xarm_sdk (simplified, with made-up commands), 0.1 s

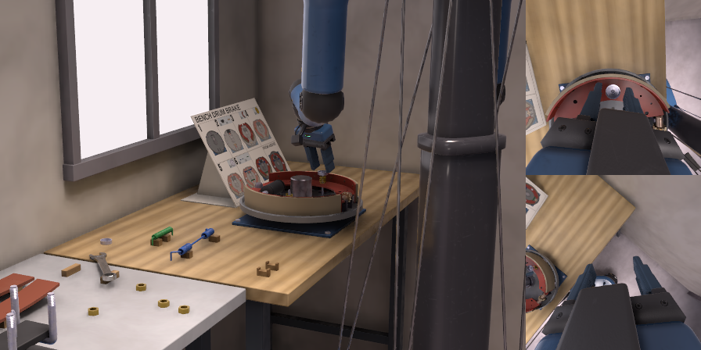R 427 -370 1093, 42 0 -91, 0 -100 0, 69. L 456 13 901, 15 -34 -93, -92 -40 0, 41. Base. Camera -1552 1109 1412, 89 -40 -23, -42 -91 0
right.set_servo_cartesian([427.1, -370.0, 1092.5, 180.0, -25.1, 0.0])
right.set_gripper_position(628)
left.set_servo_cartesian([455.9, 13.5, 901.4, -179.7, -21.9, -66.7])
left.set_gripper_position(367)
base.move(0.0, 0.0, 0.0)

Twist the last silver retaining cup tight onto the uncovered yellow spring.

right.set_servo_cartesian([426.8, -369.9, 1092.6, 180.0, -25.1, 0.0])
left.set_servo_cartesian([454.0, 38.0, 922.2, -179.7, -21.9, -62.4])
